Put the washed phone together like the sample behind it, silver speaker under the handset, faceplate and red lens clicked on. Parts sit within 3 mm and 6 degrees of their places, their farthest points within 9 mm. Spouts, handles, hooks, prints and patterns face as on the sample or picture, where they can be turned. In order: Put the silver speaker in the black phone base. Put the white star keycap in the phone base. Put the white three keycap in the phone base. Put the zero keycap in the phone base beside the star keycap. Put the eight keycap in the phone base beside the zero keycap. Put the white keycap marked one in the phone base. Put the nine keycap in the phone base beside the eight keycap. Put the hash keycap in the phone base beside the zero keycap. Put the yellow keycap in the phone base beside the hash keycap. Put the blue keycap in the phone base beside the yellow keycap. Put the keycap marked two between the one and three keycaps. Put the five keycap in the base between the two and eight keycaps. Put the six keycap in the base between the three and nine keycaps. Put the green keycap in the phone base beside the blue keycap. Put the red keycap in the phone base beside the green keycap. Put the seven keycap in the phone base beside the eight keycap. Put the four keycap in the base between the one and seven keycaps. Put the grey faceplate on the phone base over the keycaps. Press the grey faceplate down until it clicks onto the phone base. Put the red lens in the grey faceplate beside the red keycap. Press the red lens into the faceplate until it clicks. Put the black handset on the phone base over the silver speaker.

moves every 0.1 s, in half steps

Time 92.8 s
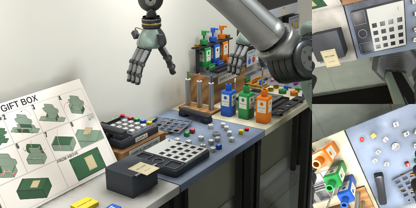C518 R582617719501600500419500442126t500425645i523574647m500574647r477574647e655529720 L495601646501600500582500557126t500576645i523426647m500426647r477426647e528520579

R504498499 L504498499
Ri500503499r500503499
Ri500511495r500511495
Ri500517491r500517491
Ri500519489r500519489
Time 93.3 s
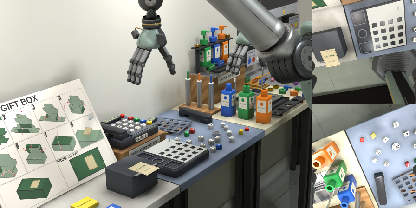C518 R582617719501600500419501442126t500425645i523585641m500574647r477585641e655529720 L495601646501600500582500557126t500576645i523426647m500426647r477426647e528520579

Ri500514491r500514491
Ri500512491r500512491
Ri500509493r500509493
hold
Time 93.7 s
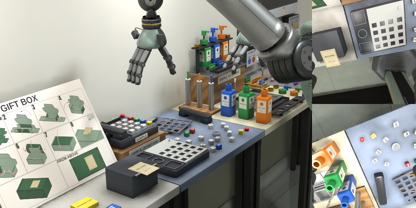C518 R582617719501600500419501442126t500424645i523600631m500574647r477600631e655529720 L495601646501600500582500557126t500576645i523426647m500426647r477426647e528520579

Ri500504497r500504497
R502496500 L502494500
R502486500e496488501 L502484500e499486506
R504472499e496474501 L504470499e497472505
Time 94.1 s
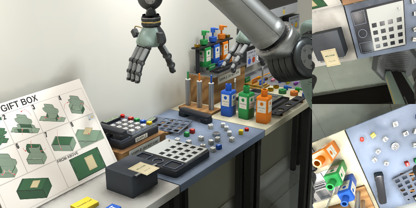C518 R582616719501600500419501442126t500424645i523603629m500574647r477603629e655528720 L495600646501600500582499557126t500576645i523426647m500426647r477426647e528518579

R504460499e498462500 L504458499e497462505
R504452499e498458499 L504452499e501458506
R504444499e497454497 L504444499e504452507
R504448499e497456497 L504446499e504452507
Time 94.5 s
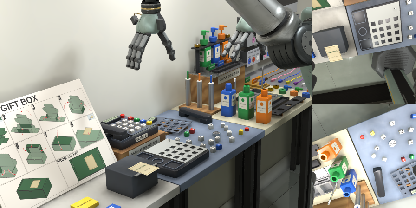C518 R582604719501600500419501442126t500424645i523603629m500574647r477603629e656518719 L495588646501600500582499557126t500576645i523426647m500426647r477426647e528509579

R502458500e496460499 L504456499e499458506
R502462500e496462501 L502462500e498462507
R502460500e496462501 L502460500e498460507
R504458499e496462501 L504458499e499460504
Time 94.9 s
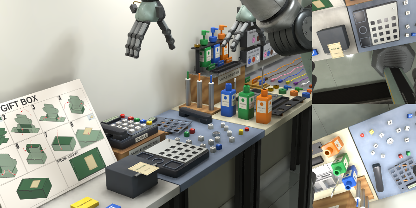C518 R581596719501600500419501442126t500424645i523603629m500574647r477603629e656509719 L495580646501600500582499557126t500576645i523426647m500426647r477426647e528500579

R504458499e496462501 L504458499e499460504
R504458499e496462501 L504456499e499460506
R504458499e496462499 L504456499e499460506
R504460499e496462501 L504458499e498462507
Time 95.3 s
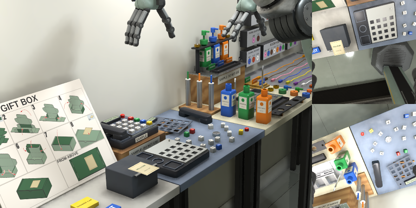C518 R582588719501600500419500442126t500424645i523603629m500574647r477603629e656500719 L495572646501600500582499557126t500576645i523426647m500426647r477426647e529491579

R504460499e496460501 L504458499e498460507
R504462499e496462501 L504462499e495460505
R504472499e495468503 L504472499e493466506
R504488499e495484503 L504486499
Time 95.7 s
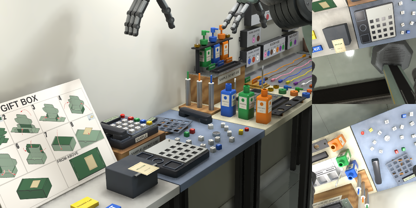C518 R582580719501600500419501442126t500424645i523603629m500574647r477603629e655492720 L495564646501600500582500557126t500576645i523426647m500426647r477426647e528483579

hold
hold
hold
hold
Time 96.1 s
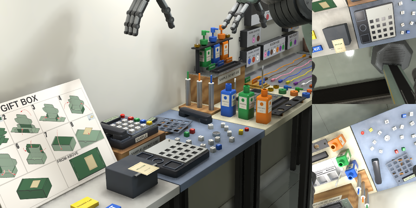C518 R582580719501600500419501442126t500424645i523603629m500574647r477603629e655491720 L495564646501600500582500557126t500576645i523426647m500426647r477426647e528482579

hold
B501500504
B502501512
B504503524
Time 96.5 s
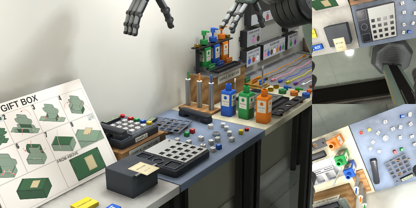C518 R579580718500600500420500440126t500424645i523603629m500574647r477603629e653491720 L494564643501600500581500559126t500576645i523426647m500426647r477426647e528482577

R500498498 B506505536
B508506546
B509506555
B510507562
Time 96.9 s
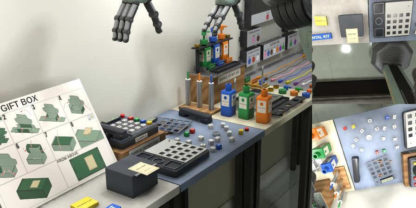C518 R558580707501600500430501429126t500424645i523603629m500574647r477603629e634491721 L485564621501600500571500571126t500576645i523426647m500426647r477426647e529482563

B511508568
B512509573
L504498499 B513510577
B513510577
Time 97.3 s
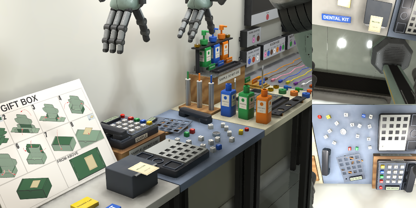C518 R536580690501600500445500417126t500424645i523603629m500574647r477603629e604491717 L481564591501600500556500583126t500576645i523426647m500426647r477426647e536482540

B513510578
B512509575
B511509573
B510508565
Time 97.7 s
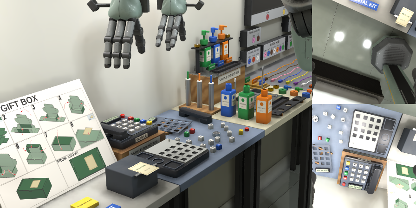C518 R511580661501600500468501405126t500424645i523603629m500574647r477603629e574491706 L483564551501600500533499594126t500576645i523426647m500426647r477426647e548482518

B510507559
B508505549
B507504540
B505503530
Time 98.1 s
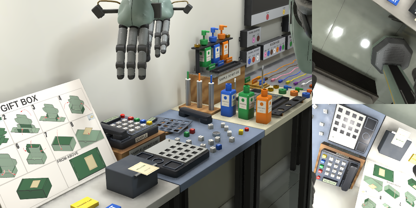C518 R501580642501600501482501402126t500424645i523603629m500574647r477603629e555491695 L489564530501600501519499598126t500576645i523426647m500426647r477426647e559482505

B503502518
B501501507
hold
hold
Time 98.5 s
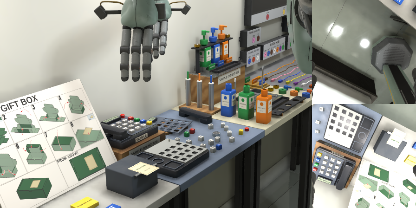C518 R500580639501600501484501401126t500424645i523603629m500574647r477603629e551491693 L490564527501600500517499599126t500576645i523426647m500426647r477426647e562482502

hold
hold
hold
hold
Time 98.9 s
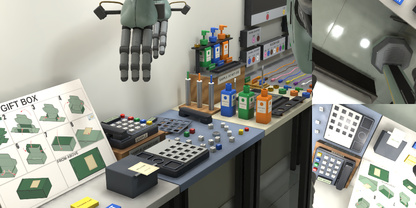C518 R500580639501600500484501401126t500424645i523603629m500574647r477603629e551491692 L490564527501600500517499599126t500576645i523426647m500426647r477426647e561482502

hold
hold
hold
R505518505t500502500m500499500
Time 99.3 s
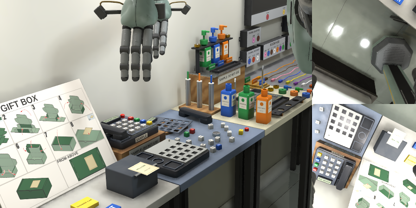C518 R500580639500600500484500401126t500424645i523603629m500574647r477603629e551491692 L490564527501600500517500599126t500576645i523426647m500426647r477426647e561482502

R509542510500504500500t500505500m500495500
R524568531500510500500t500508500m500492500
R540584554498516500500t500510500m500490500
R550590570498520500500t500510500m500489500e506546577
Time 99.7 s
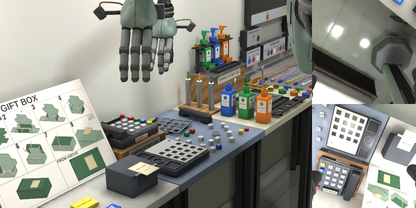C518 R506596647501600500475500403113t500434645i523603629m500564647r477603629e549499701 L490564526501600500517499599126t500576645i523426647m500426647r477426647e561482502

R555584575498522500500t500509500m500489500e516542574
R557578575498524500500t500507499m500489499
R557578573499524502500t500506499m500489499
R557576573500524502500t500506500m500489500
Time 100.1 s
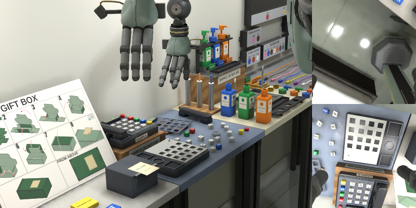C518 R517614663500600499458499409091t500442645i523603629m500551646r477603629e554509718 L490564527501600500517499599126t500576645i523426647m500426647r477426647e561482502

R558578579500524500500t500507500m500489500
R556576579498524500500t500508500m500489500
R558578579498524500500t500509500m500488500e550564572
R557576577500524500500t500509500m500488500e556584571
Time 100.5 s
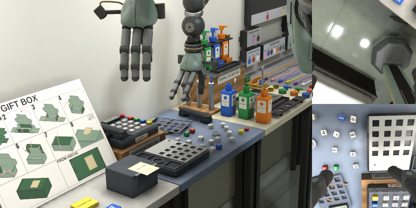C518 R529631680499600498442498418070t500450645i523603629m500538646r477603629e564522734 L490564527501600500517499599126t500576645i523426647m500426647r477426647e561482502

R557576577500524500500t500509500m500488500e568584568
R557576577500524502500t500509500m500495500e578578561
R557576575500524502500t500509500m500495500e582566552
R557578573500522502500t500509500m500496500e582562542
